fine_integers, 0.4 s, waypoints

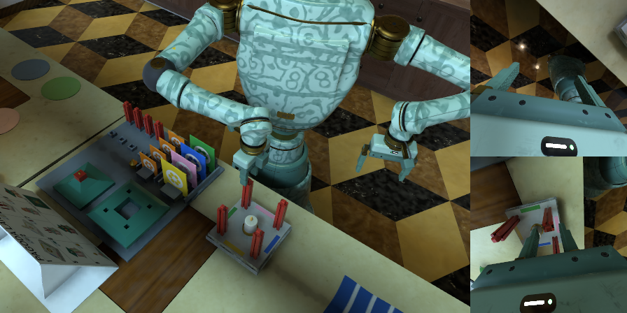R 439 -66 184, 0 0 -100, -91 41 0, 40. L 348 296 214, 0 0 -100, 0 -100 0, 110. Base. Camera 1108 12 1009, -66 -12 -74, -23 97 5
43905,-6553,18427,-17032,26391,-17,3971,34759,29624,21352,31390,12,-46,11000,0,0,0

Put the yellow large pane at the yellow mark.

43968,-6551,18845,-17035,26399,12,3970,34804,29638,21777,31397,8,-41,11000,-2,2,0
